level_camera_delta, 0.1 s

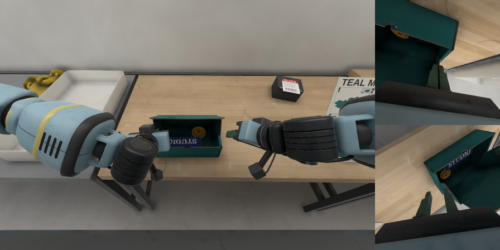R 147 368 264, -30 77 57, -91 -41 7, 29. L -106 391 296, -1 61 79, -100 6 -6, 2. Base. Head 0 50. Camera 1314, 0 77 64, 100 0 0

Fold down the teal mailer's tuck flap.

R500495501483496522505 L500501500500500500501 B500500500
